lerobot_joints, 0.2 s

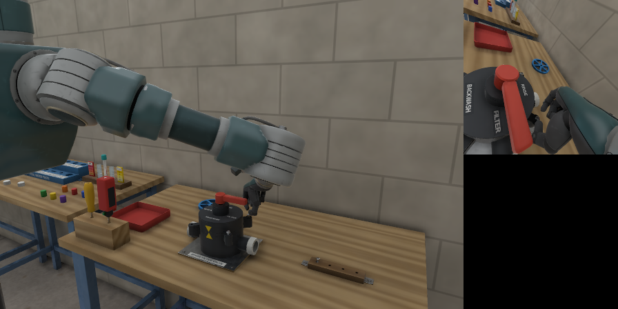R joints 55 52 -75 78 96 -42 -31, 581 -209 107, -8 8 -99, 71 71 0, 10, tips 18 29 107, 18 65 108, 7 43 74, -10 40 66, -22 39 59. Torso joints 842. Base. Camera -266 -640 538, 84 49 -24, 50 -87 -1
{"j1.pos": 55.4, "j2.pos": 52.0, "j3.pos": -75.0, "j4.pos": 78.0, "j5.pos": 96.5, "j6.pos": -41.9, "j7.pos": -30.7, "grip.pos": 10, "thumb_x.pos": 17.7, "thumb_y.pos": 29.4, "thumb_z.pos": 106.8, "index_x.pos": 17.8, "index_y.pos": 64.8, "index_z.pos": 107.5, "middle_x.pos": 6.5, "middle_y.pos": 43.4, "middle_z.pos": 74.4, "ring_x.pos": -9.8, "ring_y.pos": 40.1, "ring_z.pos": 65.8, "little_x.pos": -21.7, "little_y.pos": 38.9, "little_z.pos": 59.2, "t1.pos": 841.6, "forward.pos": 0.0, "left.pos": 0.0, "turn_left.pos": 0.0}

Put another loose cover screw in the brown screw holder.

{"j1.pos": 54.6, "j2.pos": 51.4, "j3.pos": -74.9, "j4.pos": 77.0, "j5.pos": 96.6, "j6.pos": -41.2, "j7.pos": -31.6, "grip.pos": 10, "thumb_x.pos": 17.7, "thumb_y.pos": 29.0, "thumb_z.pos": 106.6, "index_x.pos": 17.8, "index_y.pos": 64.7, "index_z.pos": 107.5, "middle_x.pos": 6.5, "middle_y.pos": 43.5, "middle_z.pos": 74.1, "ring_x.pos": -9.9, "ring_y.pos": 40.0, "ring_z.pos": 65.8, "little_x.pos": -21.5, "little_y.pos": 38.9, "little_z.pos": 59.2, "t1.pos": 841.6, "forward.pos": 0.0, "left.pos": 0.0, "turn_left.pos": 0.0}
